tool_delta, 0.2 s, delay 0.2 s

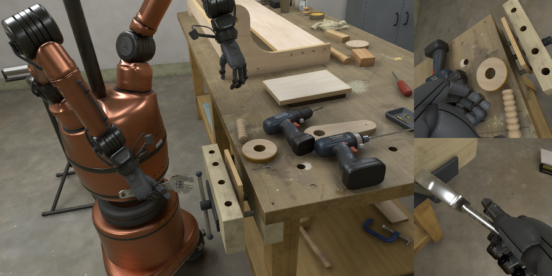R -206 637 720, 32 82 48, 25 42 -88, 0, tips 54 81 66, 19 38 52, 4 37 47, -11 35 40. L 23 395 914, -21 94 27, -57 -34 75, 36, tips 12 -15 104, 18 -63 105, 3 -64 105, -10 -65 102. Camera 1519, -6 54 84, 99 10 0

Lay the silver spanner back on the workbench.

R528468433492493492500t499500501i500502497m500503497r500503499 L500500500500500500501t500500500i500500500m500500500r500499500
